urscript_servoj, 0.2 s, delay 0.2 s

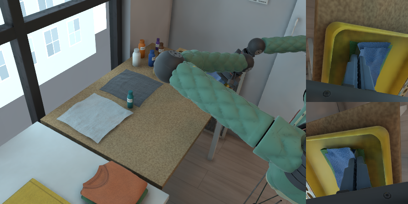R joints 87 101 -93 137 65 -62 -48, 537 -518 824, 50 0 -86, -86 -1 -50, 2. L joints 100 -6 -102 111 68 -88 30, 537 -307 824, 50 0 -87, 87 0 50, 2. Torso joints 502. Base. Camera 225 941 1661, 38 -69 -62, -85 -52 6
servoj([1.5189, 1.7574, -1.6264, 2.3975, 1.1415, -1.0816, -0.8315]) # right
rq_move(250) # right
servoj([1.7520, -0.1014, -1.7767, 1.9390, 1.1827, -1.5382, 0.5188]) # left
rq_move(250) # left
set_torso([0.502])
set_base([0.000, 0.000, 0.0000])

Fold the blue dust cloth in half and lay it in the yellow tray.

servoj([1.5016, 1.7802, -1.6480, 2.4141, 1.0890, -1.0297, -0.8130]) # right
rq_move(254) # right
servoj([1.7520, -0.1169, -1.8002, 1.9539, 1.1476, -1.5449, 0.5550]) # left
rq_move(254) # left
set_torso([0.503])
set_base([0.000, 0.000, -0.0003])
